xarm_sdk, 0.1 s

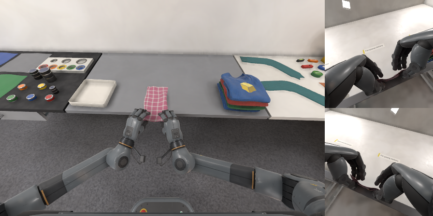R 492 3 792, 86 37 -36, 39 -1 92, 13, tips 17 30 124, 25 60 125, 6 60 125, -14 60 121. L 499 75 789, 83 -43 -36, -39 2 -92, 14, tips 17 -30 123, 25 -60 125, 6 -60 125, -14 -61 121. Base. Head 0 50. Camera 127 0 1294, 64 0 -77, 0 -100 0
right.set_servo_cartesian([491.6, 3.0, 791.7, 111.4, -9.1, 109.8])
right.set_gripper_position(119)
right.move_thumb(17.1, 30.3, 123.5)
right.move_index(24.7, 60.1, 124.8)
right.move_middle(5.6, 60.5, 124.5)
right.move_ring(-13.7, 60.1, 121.2)
left.set_servo_cartesian([499.1, 74.5, 789.4, -111.2, -8.9, -114.3])
left.set_gripper_position(121)
left.move_thumb(17.0, -30.1, 123.5)
left.move_index(24.7, -60.2, 124.8)
left.move_middle(5.6, -60.3, 124.8)
left.move_ring(-13.8, -60.9, 120.8)
base.move(0.0, 0.0, 0.0)
head.move(0.0, 50.0)

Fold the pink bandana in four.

right.set_servo_cartesian([490.3, 2.5, 791.9, 111.4, -9.1, 109.8])
right.set_gripper_position(50)
right.move_thumb(17.1, 34.3, 123.5)
right.move_index(23.7, 55.1, 124.8)
right.move_middle(5.6, 55.5, 124.5)
right.move_ring(-13.7, 54.7, 121.2)
left.set_servo_cartesian([497.7, 74.4, 789.3, -111.2, -8.9, -114.3])
left.set_gripper_position(51)
left.move_thumb(17.0, -34.2, 123.5)
left.move_index(24.2, -54.7, 124.8)
left.move_middle(5.6, -55.3, 124.8)
left.move_ring(-13.8, -55.8, 120.8)
head.move(0.0, 49.9)
